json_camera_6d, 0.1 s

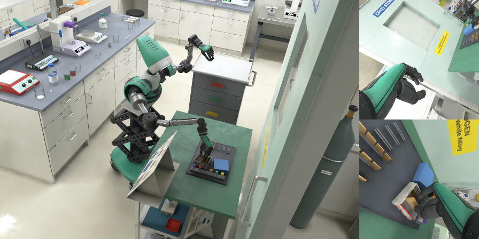R 145 231 1967, -43 88 19, 86 47 -19, 0, tips 15 41 124, 24 53 125, 6 53 125, -11 43 56, -22 42 51. L 242 -475 2416, 50 79 35, -48 -9 88, 20, tips 15 -29 124, 24 -65 125, 7 -64 125, -10 -40 67, -22 -39 60. Base. Camera 1386, 9 -81 -58
{"right": {"position": [0.145, 0.231, 1.967], "rotation": [0.253, -0.082, 0.964, 0.865, 0.466, -0.187], "gripper": 0.000, "thumb": [0.015, 0.041, 0.124], "index": [0.024, 0.053, 0.125], "middle": [0.006, 0.053, 0.125], "ring": [-0.011, 0.043, 0.056], "little": [-0.022, 0.042, 0.051]}, "left": {"position": [0.242, -0.475, 2.416], "rotation": [-0.725, 0.603, -0.333, -0.476, -0.088, 0.875], "gripper": 0.020, "thumb": [0.015, -0.029, 0.124], "index": [0.024, -0.065, 0.125], "middle": [0.007, -0.064, 0.125], "ring": [-0.010, -0.040, 0.067], "little": [-0.022, -0.039, 0.060]}, "base": [0.000, 0.000, 0.000]}

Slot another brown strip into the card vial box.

{"right": {"position": [0.140, 0.231, 1.969], "rotation": [0.328, -0.038, 0.944, 0.891, 0.343, -0.297], "gripper": 0.000, "thumb": [0.016, 0.050, 0.121], "index": [0.023, 0.049, 0.123], "middle": [0.006, 0.048, 0.122], "ring": [-0.011, 0.044, 0.055], "little": [-0.021, 0.041, 0.052]}, "left": {"position": [0.241, -0.476, 2.415], "rotation": [-0.724, 0.604, -0.333, -0.476, -0.088, 0.875], "gripper": 0.020, "thumb": [0.015, -0.030, 0.124], "index": [0.024, -0.064, 0.125], "middle": [0.007, -0.064, 0.125], "ring": [-0.011, -0.040, 0.066], "little": [-0.021, -0.039, 0.060]}, "base": [0.000, 0.000, 0.000]}
